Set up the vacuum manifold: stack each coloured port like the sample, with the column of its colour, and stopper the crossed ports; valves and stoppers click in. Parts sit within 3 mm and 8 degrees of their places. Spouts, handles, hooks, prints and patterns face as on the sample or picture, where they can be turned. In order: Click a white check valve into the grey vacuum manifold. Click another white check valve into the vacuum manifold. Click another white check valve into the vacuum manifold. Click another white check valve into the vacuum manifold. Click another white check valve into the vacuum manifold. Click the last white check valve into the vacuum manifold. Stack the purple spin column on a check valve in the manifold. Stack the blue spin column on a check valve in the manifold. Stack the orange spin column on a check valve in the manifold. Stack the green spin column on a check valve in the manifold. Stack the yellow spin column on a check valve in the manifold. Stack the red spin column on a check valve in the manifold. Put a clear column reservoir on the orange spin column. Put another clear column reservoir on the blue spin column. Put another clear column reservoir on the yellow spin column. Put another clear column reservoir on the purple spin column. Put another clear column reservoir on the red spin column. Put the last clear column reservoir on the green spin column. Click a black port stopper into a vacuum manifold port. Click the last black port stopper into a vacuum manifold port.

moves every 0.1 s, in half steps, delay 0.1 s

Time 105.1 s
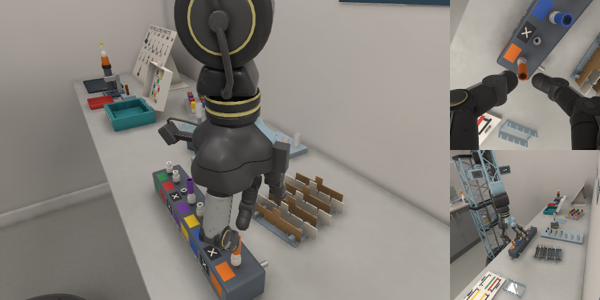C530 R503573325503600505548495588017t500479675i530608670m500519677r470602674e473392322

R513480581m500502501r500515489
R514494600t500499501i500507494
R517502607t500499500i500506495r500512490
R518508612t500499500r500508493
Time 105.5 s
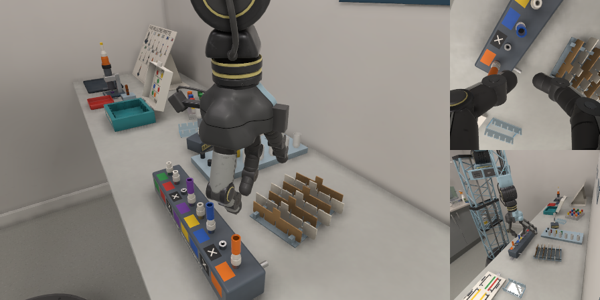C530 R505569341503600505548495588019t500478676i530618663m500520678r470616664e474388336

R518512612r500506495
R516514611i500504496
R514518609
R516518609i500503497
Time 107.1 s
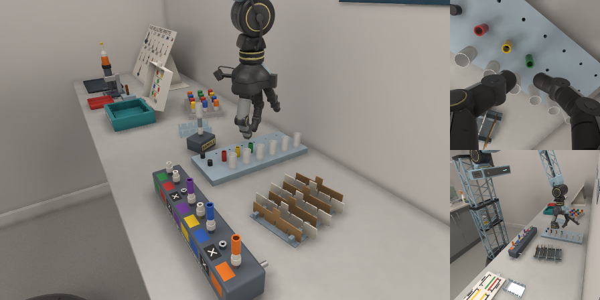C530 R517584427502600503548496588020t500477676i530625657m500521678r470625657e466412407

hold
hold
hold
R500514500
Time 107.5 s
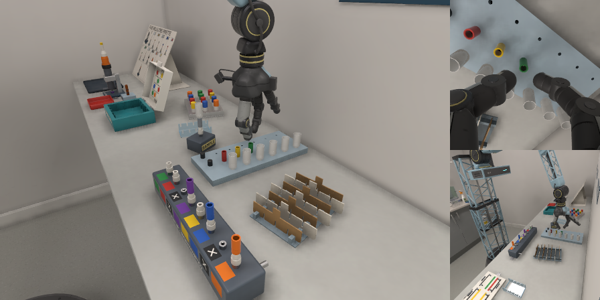C530 R517586428502600503548496588020t500477676i530625657m500521678r470625657e465414408

R500530500
R498538500
R500536500
R500530500
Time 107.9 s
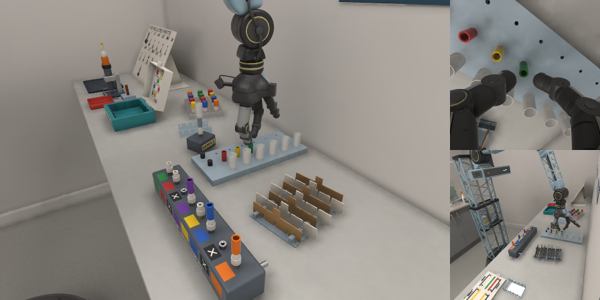C530 R517590428502600503548496588020t500477676i530625656m500521678r470625657e466418408

R500522500
R500510500
hold
hold
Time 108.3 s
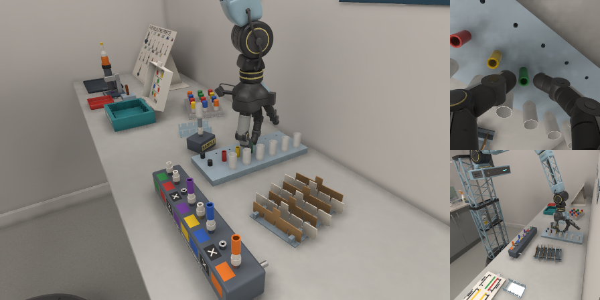C530 R518595428502600504548496588020t500477676i530625656m500521678r470625657e467423408

hold
R500502500t500501500m500498500
R498504500t500505500m500495500
Rm500495500
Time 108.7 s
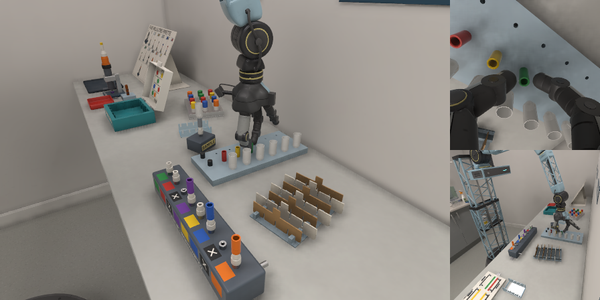C530 R517595428502600504548496588019t500477676i530625656m500520678r470625657e467423408

Rt500505500m500495500
Rt500502500m500499500
R500498498t500506498i500497503m500489496r500498501
R500484498t500512495i500493506m500480491r500495504
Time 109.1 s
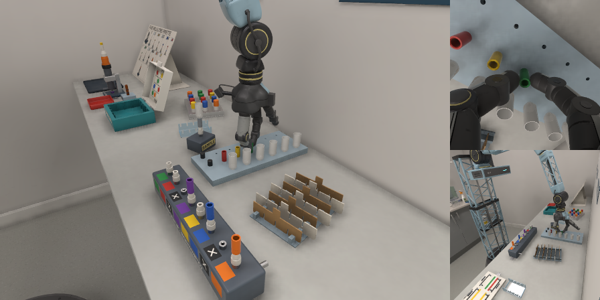C530 R517596428502600504548496588012t500481676i530625657m500516679r470625657e467423408

R500468500t500517492i500493506m500473486r500493506
R498454500i500492506m500475487r500492506
R491446494t500517493i500492506m500475488r500492506
R478436482i500492506r500492506
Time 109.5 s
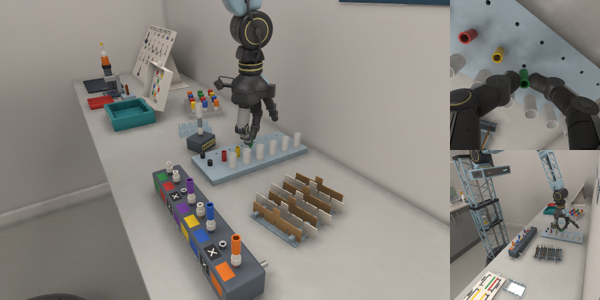C530 R517589428502600504548496588007t500483675i530617664m500513677r470616664e466418408

R461432468i500492505r500492505
R438440452i500492505r500492505
R422452440i500492505r500492505
R413464433i500492505r500492505
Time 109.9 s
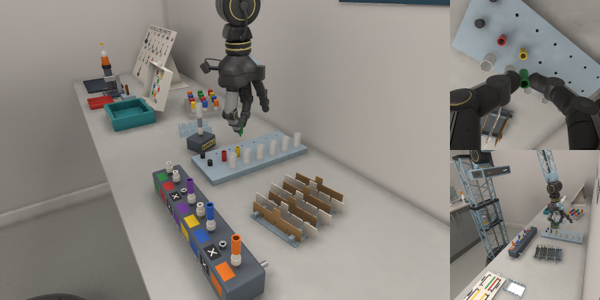C530 R507576420503600504548495588007t500483675i530607670m500514677r470607670e465402404

R412472431i500492504r500492505
R408478430
R408482430
R408484430i500496502r500499500
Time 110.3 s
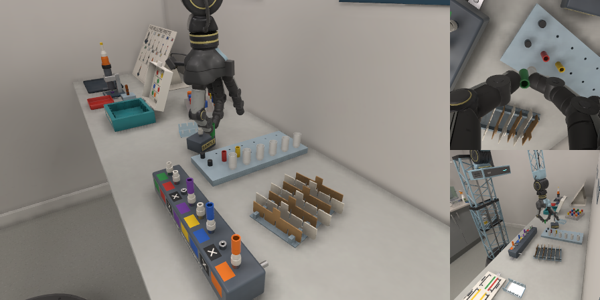C530 R489570406503600504548495588007t500483675i530598675m500514677r470599675e465389395

R412488431
R421496437
R432504448r500498501
R454514468
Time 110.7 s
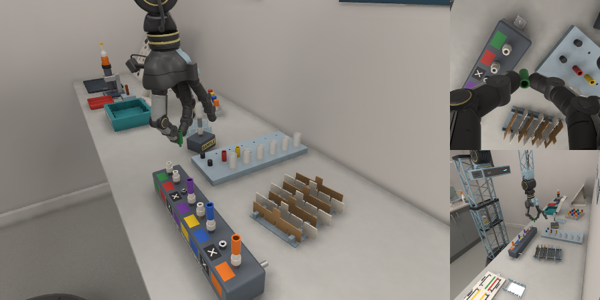C530 R471568392503600504548495588007t500483675i530595677m500514677r470598675e466384385

R474520481e515522479
R490516491e511516488
hold
hold
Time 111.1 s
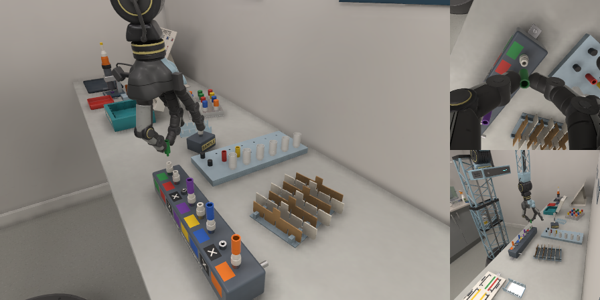C530 R467572389503600504548496588007t500483675i530594677m500514677r470596676e469387380

hold
R499510504t500519492m500471486r500499500
R499520506t500519491m500470485
R499522506
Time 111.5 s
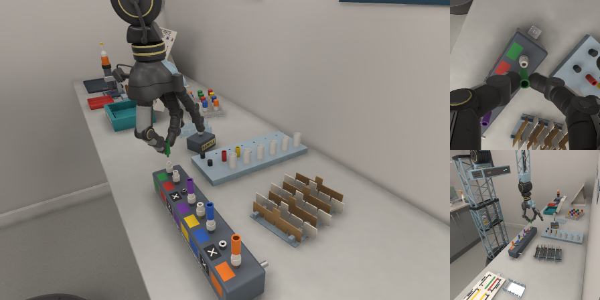C530 R466573389502600504548496588007t500483675i530595677m500514677r470595676e469388381

R500518502m500471485
R499516498
R500514498
R500514500t500518492m500472486
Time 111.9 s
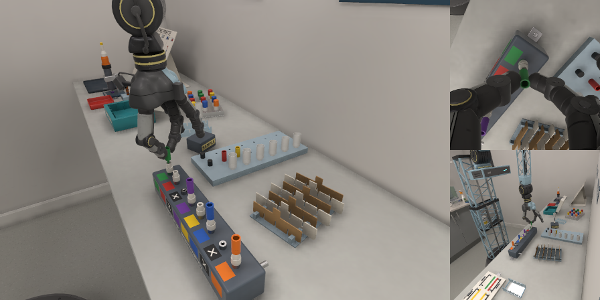C530 R466577389502600504548496588007t500484675i530595677m500514677r470595676e471392382

R498516500
R498518500m500471485
R500518500
hold
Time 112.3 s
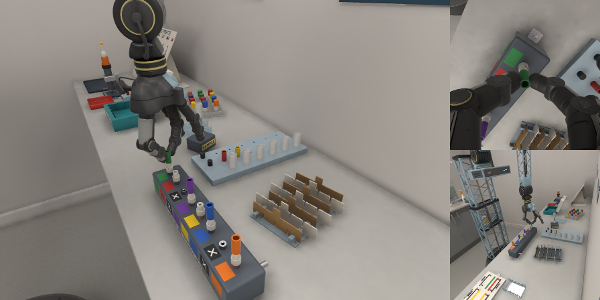C530 R466579390502600504548496588007t500484675i530595677m500514677r470595676e472394382

Rt500519492m500470485
Rt500520491m500468484
Rt500521490m500468483
Rt500516493m500475488
R500506500t500505498m500491497
R500502500t500499500m500500501
Rm500501500
Rt500499500
Rm500500499
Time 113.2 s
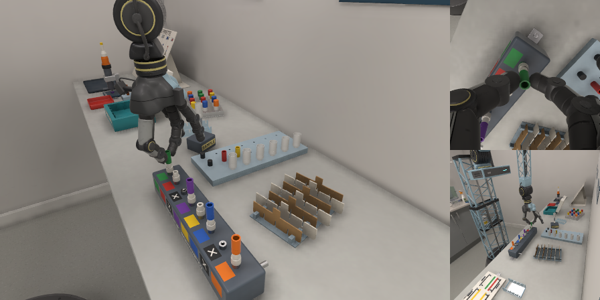C530 R466579390502600504548496588010t500482675i530595677m500515678r470595676e472395382

R502498500t500497500m500502500
R500482500t500497500m500502500
R502466500t500497500
R507454506i500509496m500502500r500509496
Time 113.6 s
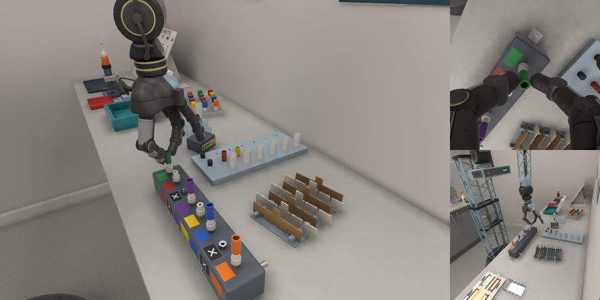C530 R466578390502600504548496588014t500480675i530594677m500517677r470595676e471394382

R518454513i500517491m500502500r500517491
R539468532t500499501i500518489m500503501r500520488
R562488550i500514490r500519487
R575508562i500513490r500513490
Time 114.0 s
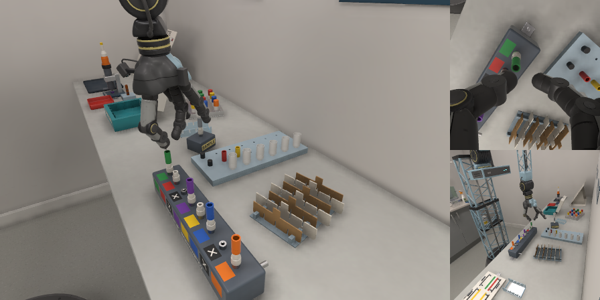C530 R470570393503600504548495588018t500478675i530609669m500519678r470609669e467385384

R581520563i500511491r500509493
R581528563i500508493r500505496
R581532563i500505496
R579534565r500501499
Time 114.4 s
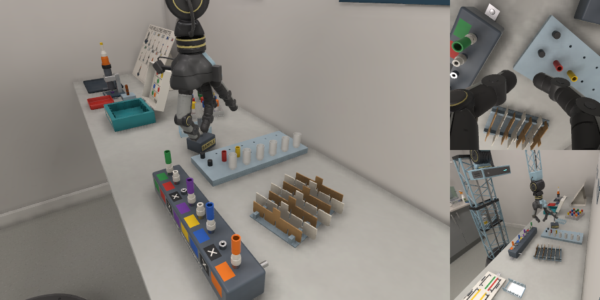C530 R486573406502600503548496588020t500477676i530622659m500521678r470624658e465390394

R578534560
R571534556
R558534547r500502498
R540532530e500546525
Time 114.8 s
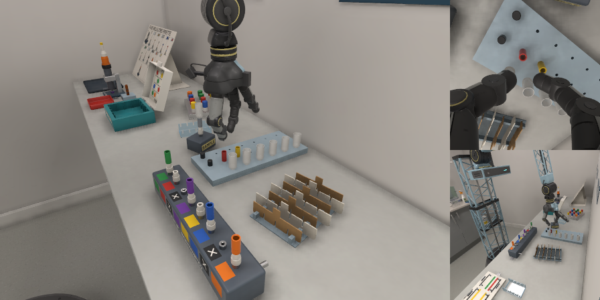C530 R502580419501600503548496588020t500477676i530625657m500521678r470623659e465402403

R523526516
R509516506t500499500
hold
hold
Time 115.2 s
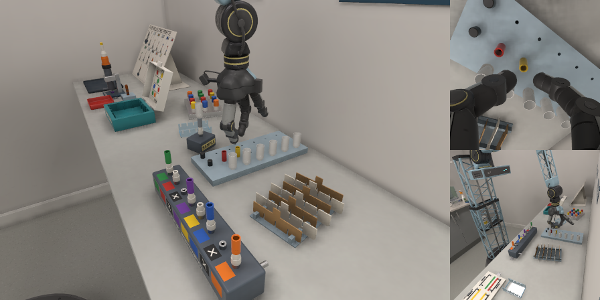C530 R508585423502600503548496588020t500477676i530625657m500521678r470623659e465409407

hold
R498514500
R499530498
R499540498
